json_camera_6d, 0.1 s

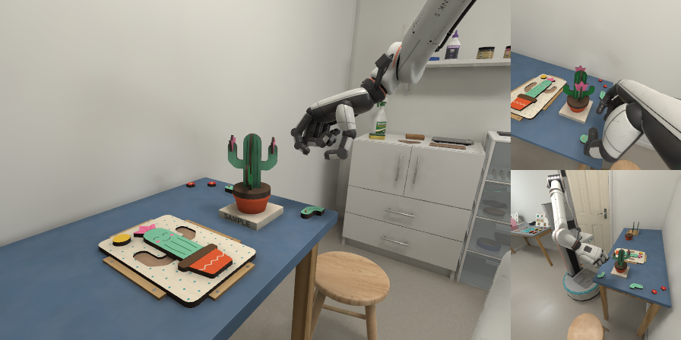R 149 -30 684, -28 96 -1, -79 -23 57, 21, tips 24 37 155, 24 97 156, 9 62 105, -14 57 94, -30 56 84. Base. Camera 319, 2 -96 -28
{"arm": {"position": [0.149, -0.030, 0.684], "rotation": [-0.539, -0.170, -0.825, -0.793, -0.227, 0.565], "gripper": 0.021, "thumb": [0.024, 0.037, 0.155], "index": [0.024, 0.097, 0.156], "middle": [0.009, 0.062, 0.105], "ring": [-0.014, 0.057, 0.094], "little": [-0.030, 0.056, 0.084]}, "base": [0.000, 0.000, 0.000]}

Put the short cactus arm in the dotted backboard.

{"arm": {"position": [0.155, 0.017, 0.707], "rotation": [-0.532, -0.174, -0.829, -0.799, -0.222, 0.559], "gripper": 0.022, "thumb": [0.024, 0.037, 0.155], "index": [0.024, 0.097, 0.156], "middle": [0.008, 0.062, 0.104], "ring": [-0.014, 0.056, 0.094], "little": [-0.030, 0.056, 0.084]}, "base": [0.000, 0.000, 0.000]}
